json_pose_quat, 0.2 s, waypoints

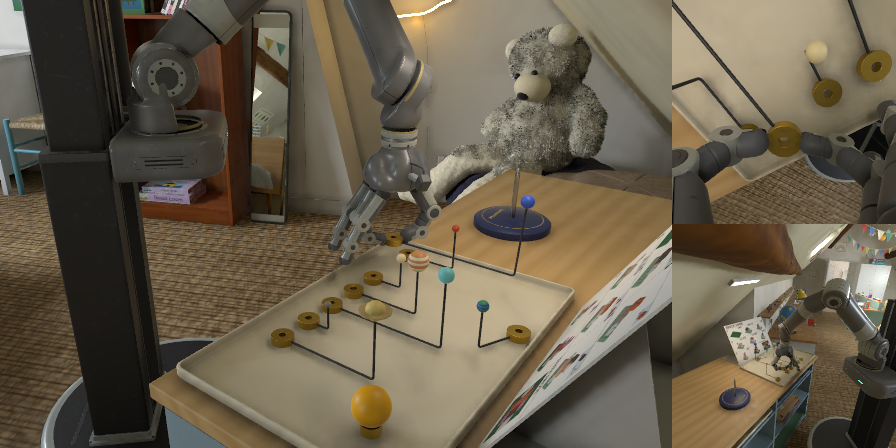R 463 -259 780, -1 -1 -100, -98 -18 2, 27, tips 0 -26 157, 30 99 174, 0 24 159, -30 99 175. Base. Camera 238 -1188 1207, 12 92 -38, 99 -13 0
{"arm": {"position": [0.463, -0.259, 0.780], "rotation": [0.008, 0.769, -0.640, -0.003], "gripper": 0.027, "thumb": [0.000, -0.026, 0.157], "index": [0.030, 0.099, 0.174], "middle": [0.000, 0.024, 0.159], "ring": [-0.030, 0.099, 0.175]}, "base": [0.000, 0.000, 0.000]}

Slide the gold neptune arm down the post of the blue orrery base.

{"arm": {"position": [0.462, -0.259, 0.779], "rotation": [0.007, 0.769, -0.640, -0.004], "gripper": 0.012, "thumb": [0.000, -0.014, 0.152], "index": [0.030, 0.096, 0.175], "middle": [0.000, 0.004, 0.150], "ring": [-0.030, 0.098, 0.175]}}
